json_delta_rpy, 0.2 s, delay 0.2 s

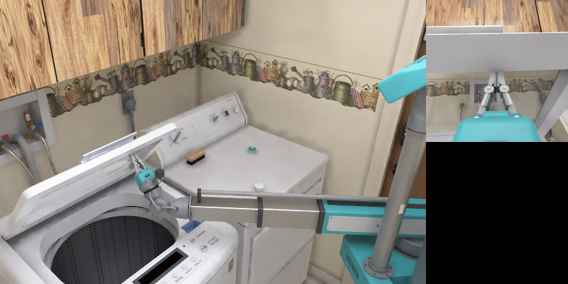R 285 929 1252, 52 44 73, 65 -76 0, 0. Camera -877 788 1935, 87 -10 -48, -10 -99 1

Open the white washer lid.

{"arm": {"position": {"x": 32.2, "y": 22.4, "z": -2.9}, "rotation": {"roll": -0.9, "pitch": 1.1, "yaw": -0.8}}}
